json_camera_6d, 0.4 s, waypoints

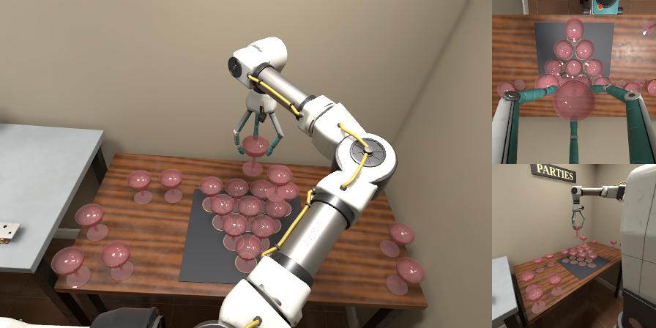R 29 -53 971, -7 71 70, -85 -41 32, 75, tips 0 -43 199, 38 22 199, -38 22 200. Base. Camera 1733, 7 -71 -70
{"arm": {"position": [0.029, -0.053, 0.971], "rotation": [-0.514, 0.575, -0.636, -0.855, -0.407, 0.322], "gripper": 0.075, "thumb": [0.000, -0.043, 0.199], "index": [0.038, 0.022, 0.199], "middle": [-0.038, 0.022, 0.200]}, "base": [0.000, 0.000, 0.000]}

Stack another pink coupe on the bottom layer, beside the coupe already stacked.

{"arm": {"position": [0.027, -0.037, 0.987], "rotation": [-0.525, 0.570, -0.632, -0.847, -0.417, 0.328], "gripper": 0.060, "thumb": [0.000, -0.039, 0.198], "index": [0.033, 0.018, 0.199], "middle": [-0.033, 0.020, 0.199]}, "base": [-0.001, 0.001, -0.001]}
